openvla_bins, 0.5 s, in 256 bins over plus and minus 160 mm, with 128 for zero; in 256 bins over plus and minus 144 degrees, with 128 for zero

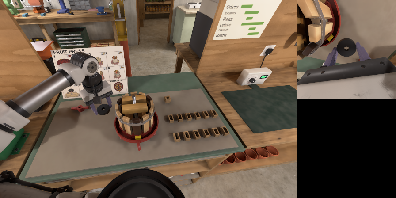R -207 42 566, 0 69 72, -78 45 -43, 57. Base. Camera 1469, 0 -70 -72

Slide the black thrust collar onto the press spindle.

186 78 69 128 117 117 107 128 128 128
